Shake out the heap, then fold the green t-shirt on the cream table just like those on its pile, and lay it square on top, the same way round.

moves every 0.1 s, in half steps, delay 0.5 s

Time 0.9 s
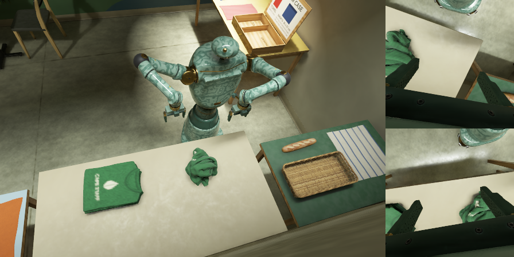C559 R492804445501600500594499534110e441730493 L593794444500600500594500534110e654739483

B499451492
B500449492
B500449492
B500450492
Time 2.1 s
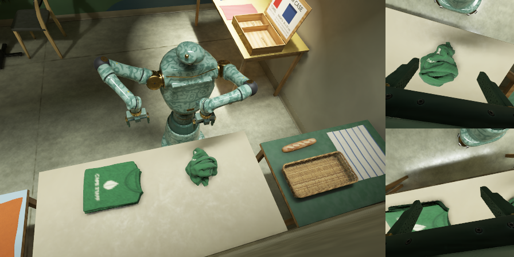C559 R437805433501600500596499528110e388730483 L537794426500600500596500529110e601739461

hold
hold
hold
hold
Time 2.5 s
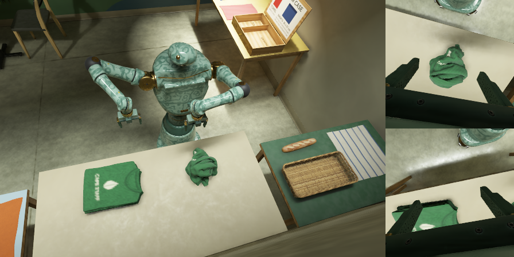C559 R424805431501600500596499527110e377730482 L524794422500600500596500528110e589739457

R501498497500504500500
R501496490500508500500
R502494480500516500500
R502492468500522500500
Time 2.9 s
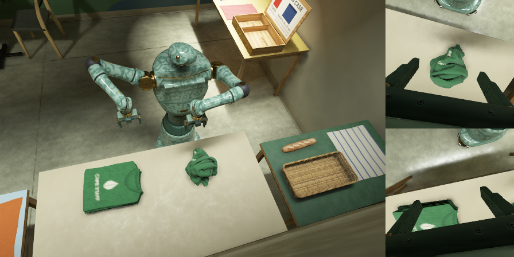C559 R424804431501600500596499527110e376730482 L525794422500600500596500528110e588739456

R504488460500528500500
R504488456500532500500
R506488455498534501500
R506488455498534501500
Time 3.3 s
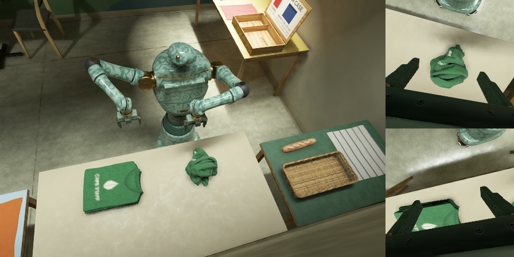C559 R424804429501600500597499523110e376730481 L525794422500600500596500528110e588739456

R504486456499532498500
R503486454499532498500
R504486453498534501500
R506486455498534501500
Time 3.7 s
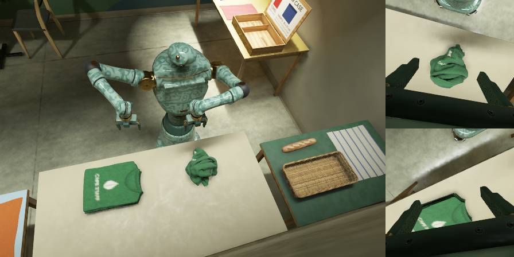C559 R425802421501600501600499502110e377731474 L524794422500600500596500528110e588739456

R506486455497532499500
R504488456499532498500
R503488454500534500500
R503486454498534501500
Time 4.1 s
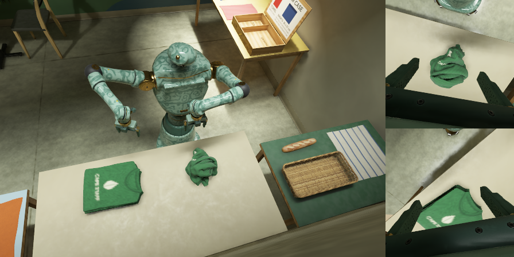C559 R425799411501600500597499477110e380730467 L524794422500600500596500528110e588739456

R506486455498534501500
R506486455497532499500
R504488456497532499500
R504486456500534500500
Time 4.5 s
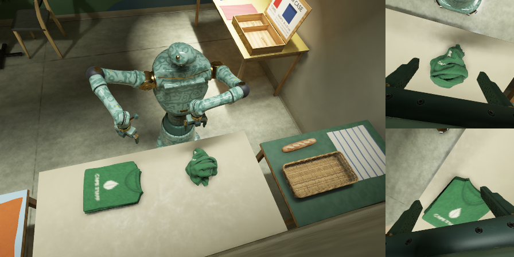C559 R426796401501600500589500454110e385727460 L524794422500600500596500528110e588739456

R503486454500534500500
R504486453498532501500
R504488456497532499500
R504488456497532499500
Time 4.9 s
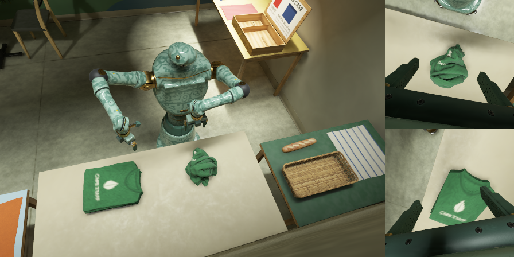C559 R427793391500600500575500434110e391724453 L525794422500600500596500528110e588739456

R502488461498530501500
R503488466498526501500
R503492477500518500500
R501494486500512500500
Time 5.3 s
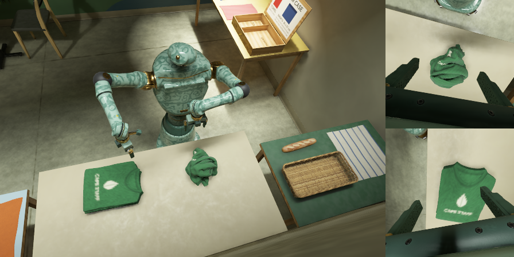C559 R428791383500600501559500419110e398723446 L525794422500600500596500528110e588739456

R500498493
hold
hold
hold
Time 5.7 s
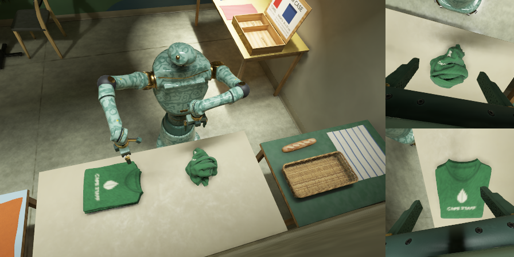C559 R429789374500600500539500408110e404723441 L524794422500600500596500528110e588739456

hold
hold
R499498503
hold
hold
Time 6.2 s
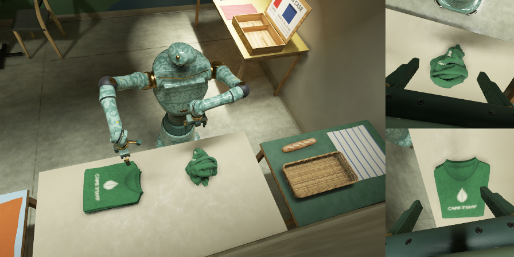C559 R429788372500600500534500406110e406723439 L524794422500600500596500528110e588739456

R498498501
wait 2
B502500500
B506500500
B510500500
R502500499 B514500500
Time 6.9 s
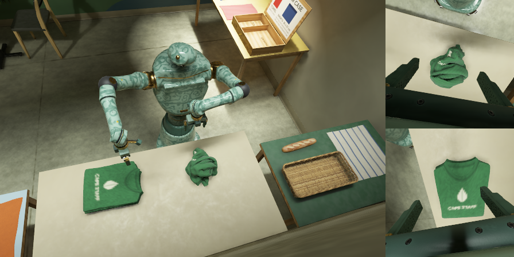C559 R429788372500600500534500406110e406723439 L524794422500600500596500528110e588739456

B517500500
B520500500
B523500500
B524500499
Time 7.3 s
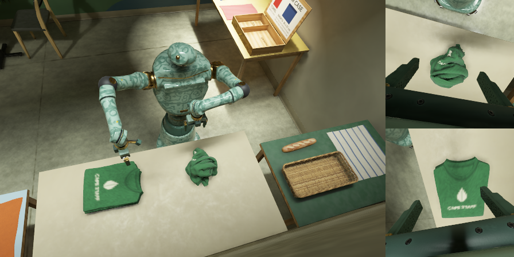C559 R429788372500600500534500406110e406723438 L525794422500600500596500528110e588739455

B525500499
B525500500
B524500500
B523500500
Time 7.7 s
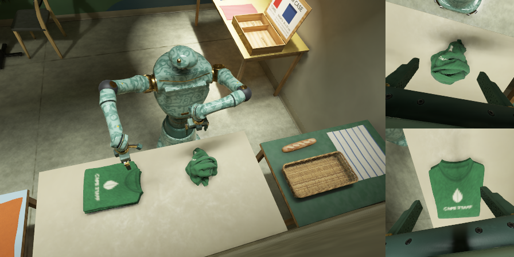C559 R431788365500600500534500406110e408723432 L527794415500600500596500528110e590739449

B521500500
B517500500
B514500500
B510500500
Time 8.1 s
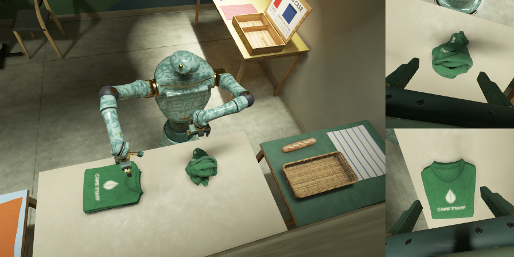C559 R433788356500600500534500406110e411723422 L529794406500600500596500527110e593739439

B506500500
hold
hold
hold
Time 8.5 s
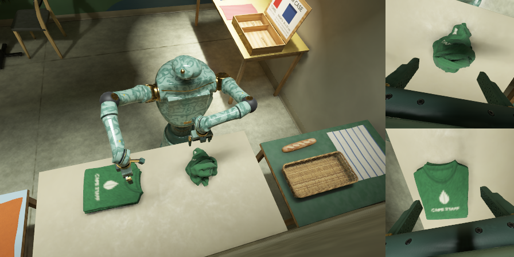C559 R436788346500600501534501406110e413723413 L532794396500600500596500527110e595739430

L503500501500496500500
L506502499500492500500
L512502500500484500500
L517504501500478500500
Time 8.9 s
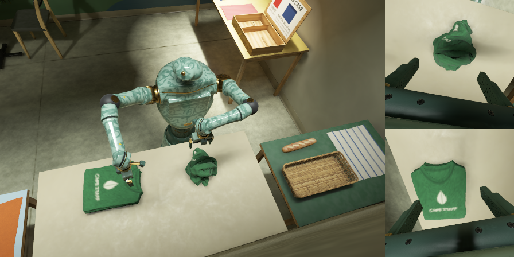C559 R436788343500600501534501406110e414723411 L533794393500600500596500527110e596739427

L521504499500472500500
L522506498500468500500
L524506497500466500500
L525508499500466500500
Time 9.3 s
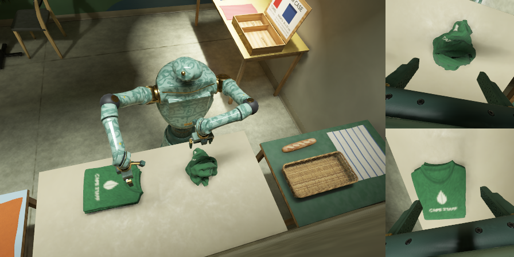C559 R436788343500600500534500406110e414723411 L533794393500600500595500530110e596739427

L525508499500466500500
L525506499500466500500
L522506498500466500500
L522506498500466500500
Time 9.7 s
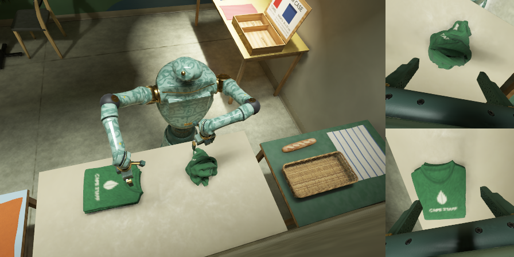C559 R436788343500600500534500406110e414723411 L537795393500600500588500548110e600740428

L522506498500466500500
L524506497499466498500
L524508497499466498500
L522508498500466500500
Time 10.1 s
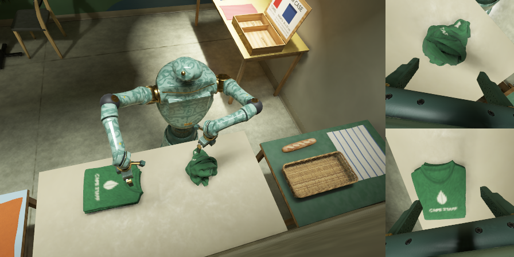C559 R436788343500600500534500406110e414723411 L542797392500600500573500568110e604742430

L522506498500466500500
L522506498500466500500
L521506497500468500500
L521506497500468500500
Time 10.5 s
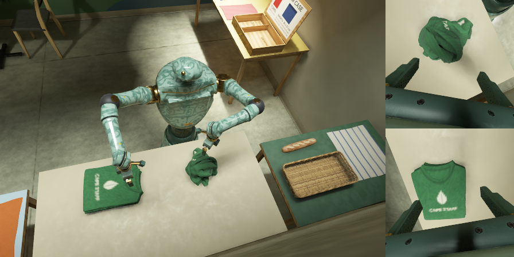C559 R436788343500600500534500406110e414723411 L547798392500600500553500585110e607743431

L521506497500466500500
L522506498500466500500
L521506497500466500500
L521508497500466500500
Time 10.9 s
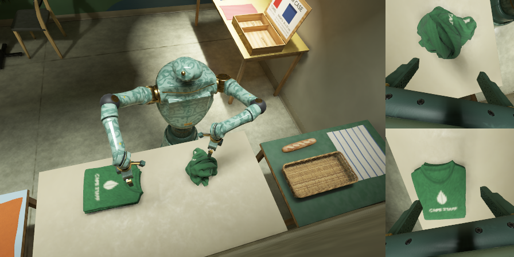C559 R436788343500600500534500406110e414723411 L551800391500600500533500594110e611745433

L521508497500466500500
L521506497500466500500
L520506498499466498500
L521506497499466498500
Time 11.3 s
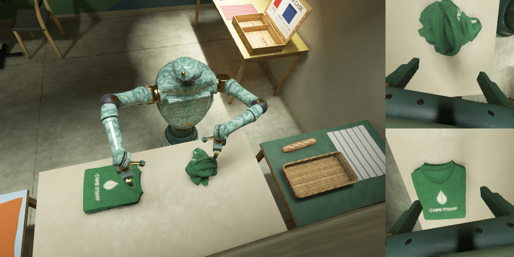C559 R436788343500600500534500406110e414723411 L557802390500600500506500600110e614747434

L521508497500466500500
L520508498500466500500
L520506498500468500500
L519506496500468500500
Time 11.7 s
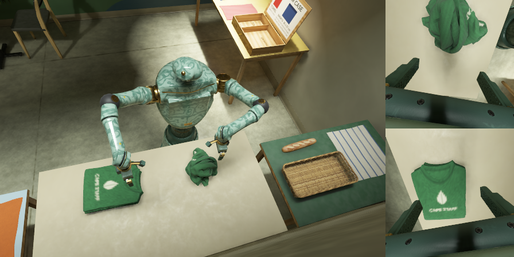C559 R436788343500600500534500406110e414723411 L560803390500600501484499599110e616749436

L519506496500466500500
L519508496500466500500
L519508496500466500500e510516505
L520506498499466498500e510516505
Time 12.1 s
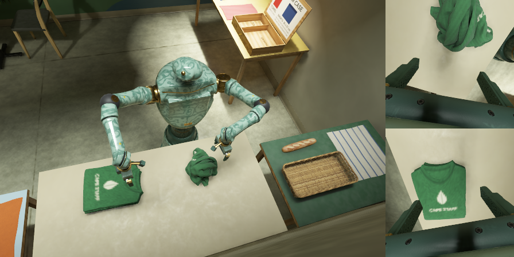C559 R436788343500600500534500406110e414723411 L565805389500600500457500590110e619751437

L521506497499466498500
L519508496500466500500
L517506494498466501500
L519506496500466500500
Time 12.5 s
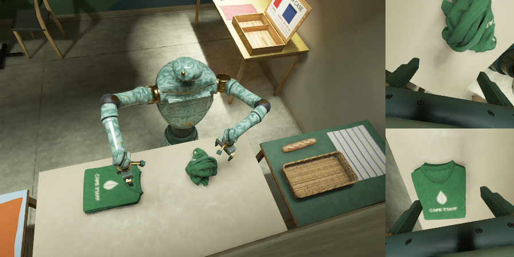C559 R436788343500600500534500406110e414723411 L569807388500600501436499577110e621753438

L519508496500468500500
L519508496500468500500
L519508496500466500500
L519506496500466500500
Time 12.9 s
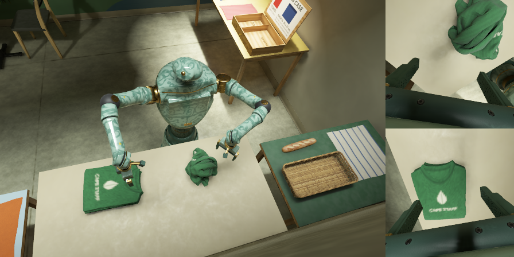C559 R436788343500600500534500406110e414723411 L574808387500600500419500558110e622756439

L517506497500466500500
L516506495499466498500
L517508494499466498500
L517508494500466500500
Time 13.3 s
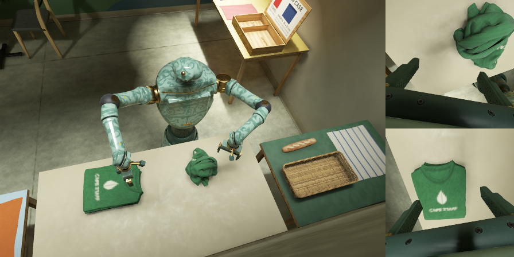C559 R436788343500600500534500406110e414723411 L577810386500600500408500539110e624758441

L517506497500466500500
L517506497500466500500
L517508494500466500500
L517508494500468500500
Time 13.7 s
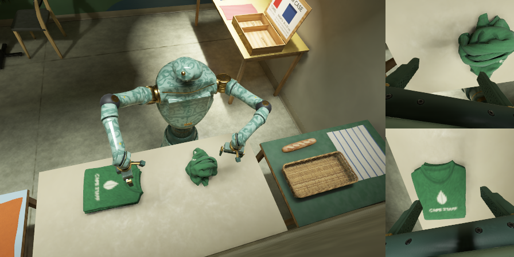C559 R436788343500600500534500406110e414723411 L581811385500600500401500515110e625759441

L517508494500468500500
L516506495500466500500
L516506495500466500500
L516508495499466498500
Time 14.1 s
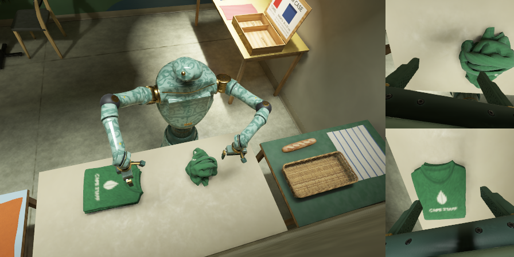C559 R436788343500600500534500406110e414723411 L585813383500600500401500486110e626761442

L516508495499466498500
L515508493500466500500
L513506495498470501500
L511506496498474501500
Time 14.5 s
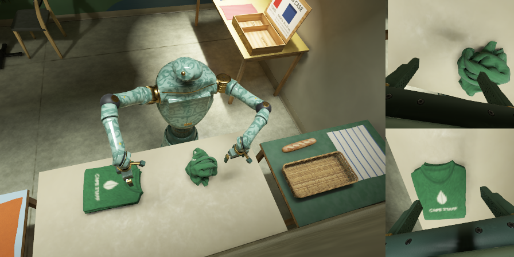C559 R436788343500600500534500406110e414723411 L588815382500600501406500466110e627763443

L508502498500482500500
L506502499500490500500
L503500501500496500500
L501500502500498500500
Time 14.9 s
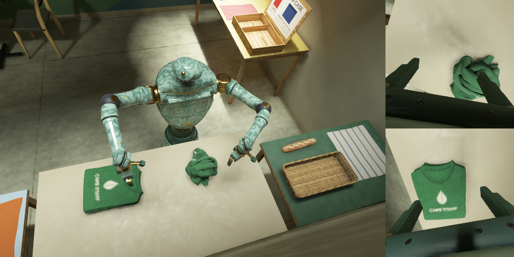C559 R436788343500600500534500406110e414723411 L592817380500600500420500440110e627765443

hold
hold
R498498501
R495496503499502498500
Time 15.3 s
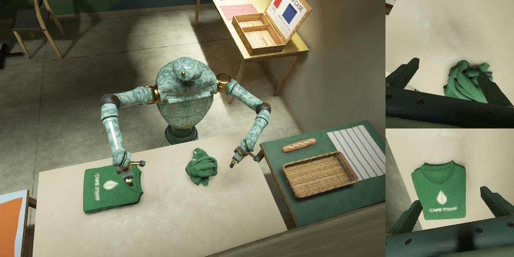C559 R436788343500600500534500406110e414723411 L594818379500600500429500430110e628766443

R485490507499508498500
R473486509498514497500
R462482514499518494500
R453478519498522489500
R447478525497528488500
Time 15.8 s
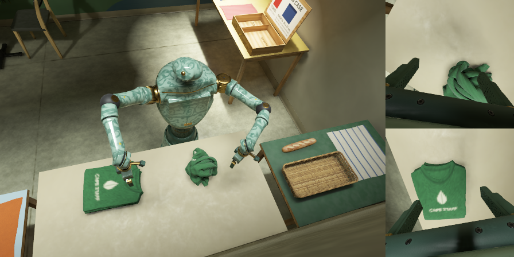C559 R436788343500600500534500406110e414723411 L594818380500600500429500429110e628766443

R443480529499532487500e444518543
R442484535500534484500e439528546
R443490537501536478500e438536549
R449498540503536475500e439544550
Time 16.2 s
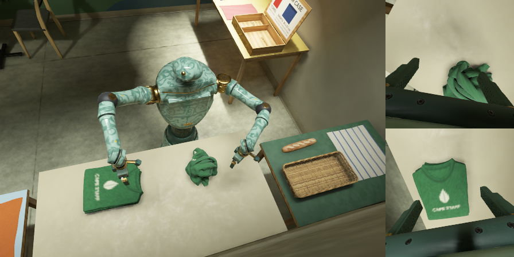C559 R431785345503600499526499403110e410723414 L594818380500600500429500429110e628766443

R459504541506536471500e440556548
R474514541508536467500e444568543
R489522539512532465500e450580537
R508528533514528461500e459590525
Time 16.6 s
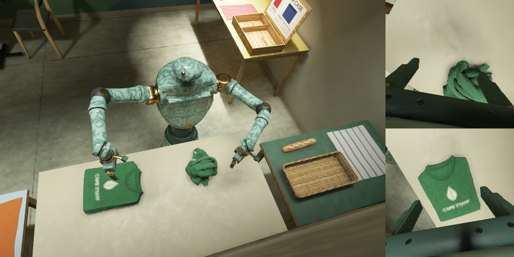C559 R421782350512599497507496400110e398726423 L594818380500600500429500429110e628766444

R528530523516524460500e469600511
R547536516520520460500e481610492
R566542505526516461500e498610478
R584554492533516466500e514606457
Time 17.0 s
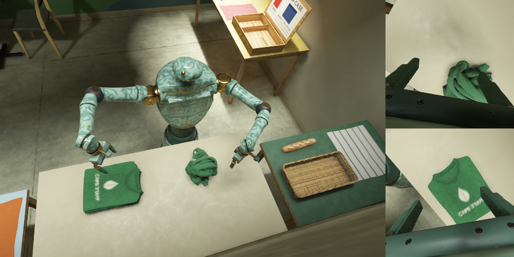C559 R411782359533594493477501403110e385738434 L594818380500600500429500429110e628766443

R603572478542518473500e533608438
R627582463547518481500e552596420
R643592463552518494500e569582412
R655590467552516506500e582562407
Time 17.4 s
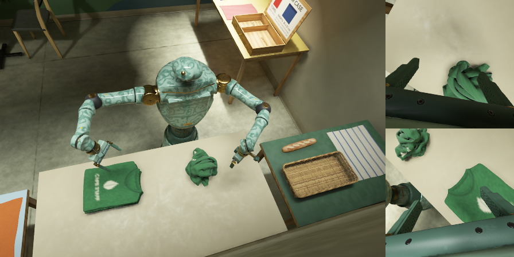C559 R416788364557582496463521409110e379759436 L594818380500600500429500429110e628766444

R660578474547512516500e591538411
R660564486539508523500e597518414
R655550494530508531500e599500420
R643540498521508539500e600486426
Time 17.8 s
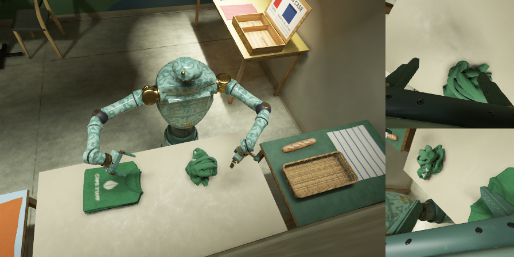C559 R434800360572569507461549422110e385781424 L594818380500600500429500429110e628766443

R631530501512508544500e603472434
R615522501503508545500e602460444
R598514500494510545500e597452456
R579508495489512544500e590448467
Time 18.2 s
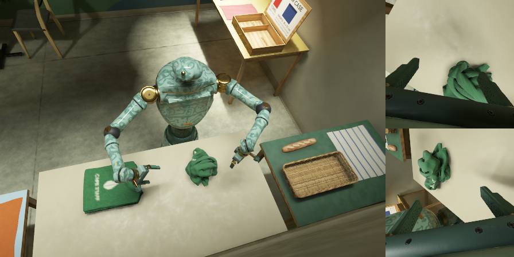C559 R471819354567568529449571451110e404790404 L594818379500600500429500429110e628766444

R564502490482514541500e583446476
R550498486480514537500e574446484
R540492485477514532500e564448490
R531488481477512528500e558452496
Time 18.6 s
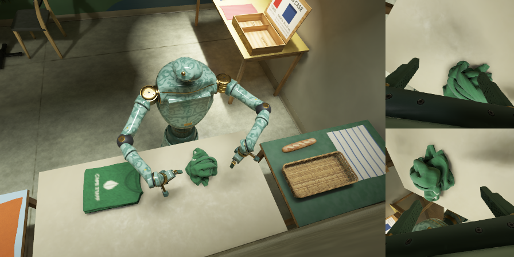C559 R500825354546582534427557462110e426784390 L594818379500600500429500429110e628766443

R522484482478510522500e547458500
R516486484481510519500e540466501
R511488487483508515500e532472502
R507490489487506510500
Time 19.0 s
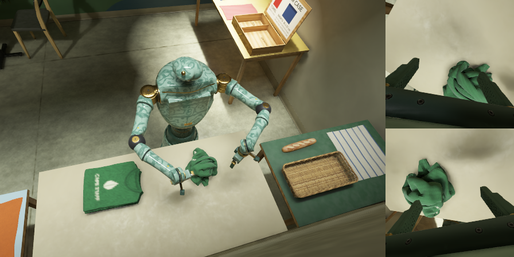C559 R513827353524594524412531465110e445773384 L594818380500600500429500429110e628766443

R504492495
hold
hold
hold
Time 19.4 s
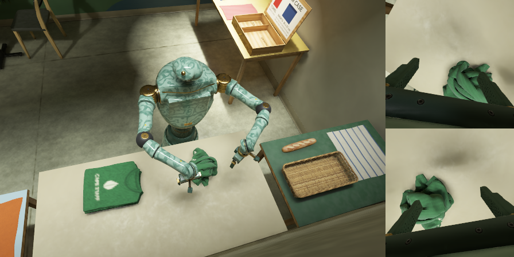C559 R519824349505600506404506471110e455764384 L594818380500600500429500429110e628766443

R508508505500502500494
R517520509498502501477
R532538514498504501500
R545554520500508500480
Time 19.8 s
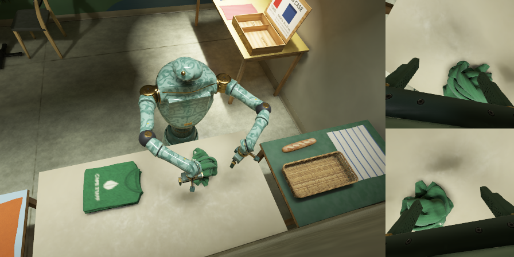C559 R520823347500600500403500474110e458762384 L594818380500600500429500429110e628766443

R549570524500510500500
R545578524500512500483
R535584523498512501500
R527586521497510499500
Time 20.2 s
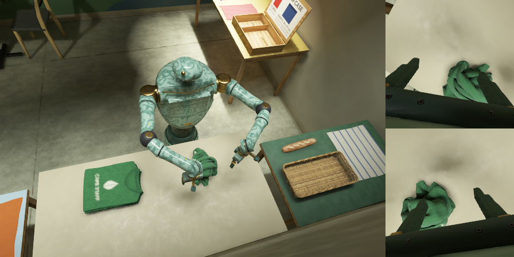C559 R523826348500600500403500475087e460763384 L594818380500600500429500429110e628766443

R520584521499510498500
R511576519500510500500
R504556514
R501534509499504498500
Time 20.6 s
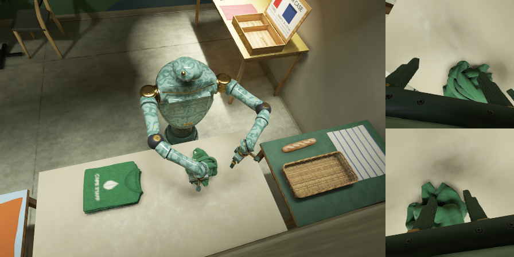C559 R533841353499600501401500483050e469772386 L594818380500600500429500429110e628766443

R499514505
R499504503
hold
hold
